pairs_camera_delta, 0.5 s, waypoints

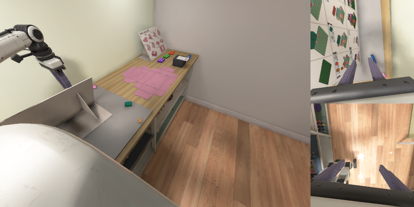R 443 204 160, 0 70 72, 77 45 -44, 128. L -488 -90 611, 0 69 72, -87 -36 35, 44. Base. Head 30 46. Camera 563, 0 -70 -72

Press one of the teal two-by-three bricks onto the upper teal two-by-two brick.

R: position x=+0 y=+0 z=+0 | L: position x=+185 y=-43 z=+43 rotation rx=-0.1 ry=+21.2 rz=+22.2 | base forward=+0 left=+0 turn_left=+0.0 | head pan=-0.1 tilt=+0.0
